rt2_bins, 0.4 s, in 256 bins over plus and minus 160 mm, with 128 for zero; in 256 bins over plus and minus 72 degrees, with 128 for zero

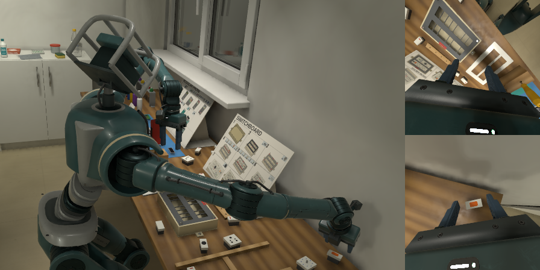R 667 -438 70, 47 24 -85, 46 -89 0, 62. L 271 73 237, 0 -10 -99, -51 86 -9, 61. Base. Camera -194 -1115 814, 41 83 -38, 91 -41 9

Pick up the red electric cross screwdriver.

0 128 128 128 128 128 128 110 141 193 147 123 134 163 94 128 128 128
